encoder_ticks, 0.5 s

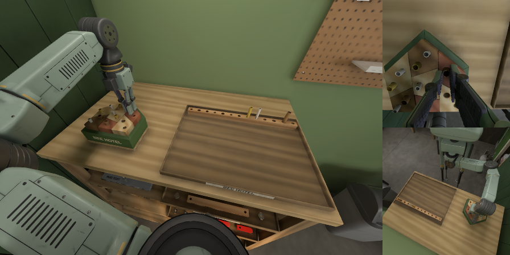R joints -77 108 75 88 71 105 -5, 678 258 114, 0 -2 -100, -19 -98 2, 13. Torso joints 599. Base. Head 2 45. Camera 237 3 451, 71 2 -70, 3 -100 0
1177,3273,2899,3045,2860,3245,1990,13,599,0,0,2048,2069,2557

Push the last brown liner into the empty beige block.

1177,3276,2897,3044,2857,3247,1989,28,599,0,0,2048,2069,2557
